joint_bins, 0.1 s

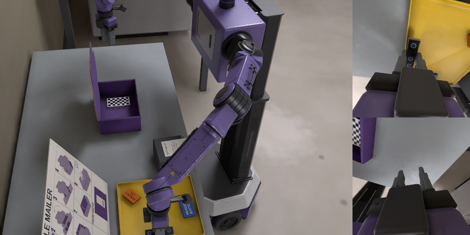R joints 133 56 43 108 -45 -89 38, 482 -288 182, 0 0 -100, 48 -88 0, 40. L joints 110 59 23 51 -27 -73 -13, 499 637 47, 0 0 -100, -14 -99 0, 27. Torso joints 768. Base. Camera 665 1267 1147, -23 -69 -68, -95 30 2

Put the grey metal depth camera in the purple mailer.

128 128 128 128 128 128 128 109 146 130 121 147 119 127 143 56 128 128 128 128
